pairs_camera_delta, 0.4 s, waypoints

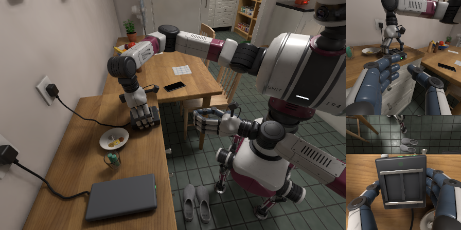R -121 3 708, 20 70 69, 24 65 -73, 95, tips 0 -58 145, 23 54 147, 0 55 147, -23 55 147. L 97 1 607, -85 -26 45, 51 -59 62, 15, tips 0 18 145, 23 -15 146, 0 -15 146, -23 -16 147. Camera 502, -4 -74 -67

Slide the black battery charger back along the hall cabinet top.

R: position x=-30 y=-26 z=+31 rotation rx=-0.5 ry=-15.8 rz=-14.4 grip=-15 thumb thumb_x=+0 thumb_y=+17 thumb_z=+1 index index_x=+0 index_y=-10 index_z=+1 middle middle_x=+0 middle_y=-9 middle_z=+1 ring ring_x=+0 ring_y=-11 ring_z=+1 | L: position x=+0 y=+0 z=+0 thumb thumb_x=+0 thumb_y=+0 thumb_z=+0 index index_x=+0 index_y=+0 index_z=+0 middle middle_x=+0 middle_y=+0 middle_z=+0 ring ring_x=+0 ring_y=+0 ring_z=+0
